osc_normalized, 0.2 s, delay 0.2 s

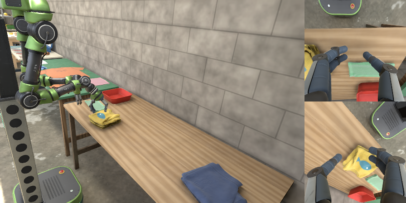R 380 -245 204, 13 1 -99, -76 64 -10, 65, tips 0 -42 146, 12 40 147, -12 41 147. L 364 143 128, 7 4 -100, 8 100 4, 37, tips 0 28 146, 12 -27 147, -12 -26 147. Base. Camera -179 -1451 850, 61 69 -39, 77 -64 7

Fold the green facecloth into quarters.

[-0.017, 0.014, 0.010, 0.000, 0.000, 0.000, -0.05, 0.000, 0.000, 0.000, 0.000, 0.000, 0.000, 0.000, 0.000, 0.000, -0.016, 0.013, 0.004, -0.002, -0.004, 0.000, 0.41, 0.000, 0.000, 0.000, 0.000, 0.000, 0.000, 0.000, 0.000, 0.000, 0.066, -0.006, 0.003]
